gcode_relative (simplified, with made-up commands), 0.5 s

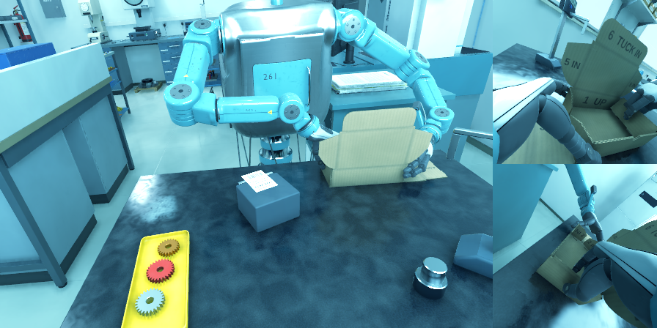R 413 70 40, 1 7 -100, 14 99 7, 10, tips 15 27 123, 16 61 124, 7 44 68. L 439 251 40, -9 -91 -41, -100 10 0, 96, tips 14 24 117, 21 -118 117, 4 -115 121. Base. Camera 1129 -250 477, -87 9 -48, 15 99 -8

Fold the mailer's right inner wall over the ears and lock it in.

T1 G91 G1 X-0.4 Y-4.2 Z-4.7 A-13.5 B2.1 C-0.3 S0.3
T1 M100 (thumb) 0.9 6.8 -1.9
T1 M100 (index) 1.3 -7.6 -2.0
T1 M100 (middle) 0.1 0.9 -1.7
T2 M100 (thumb) 1.1 0.2 -1.0
